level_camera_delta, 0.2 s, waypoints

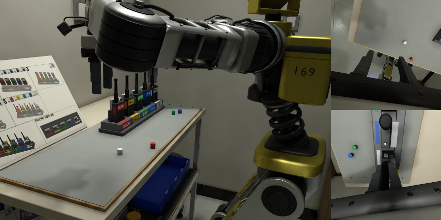R -50 225 1242, 0 100 0, -99 0 13, 14. L -148 141 668, 0 100 0, 20 0 98, 54. Base. Camera 1180, 1 28 96, 100 -4 0

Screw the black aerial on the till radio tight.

R499500500500560500495 L500500500 B500500500
